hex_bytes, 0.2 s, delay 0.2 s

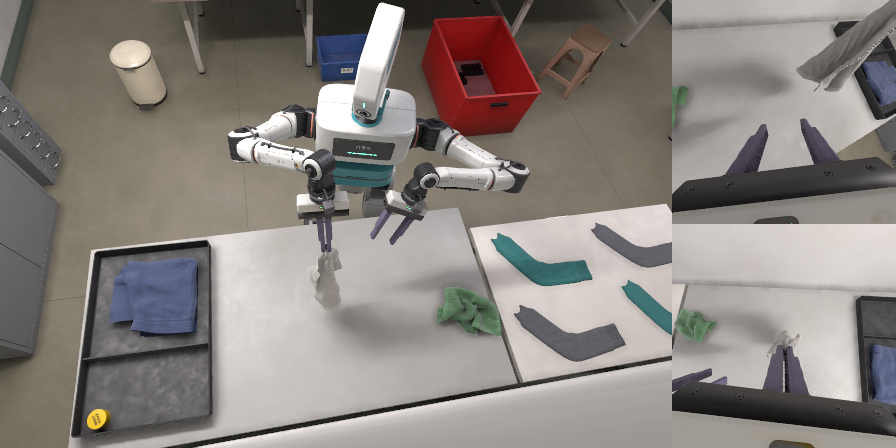R 40 1013 443, 10 90 -42, -99 7 -8, 4. L 232 1169 549, -36 86 -37, -93 -35 9, 61. Base. Camera 1429, 6 89 45, 100 -7 0

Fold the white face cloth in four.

800800800800800800FFF80080080080080080085F800800800
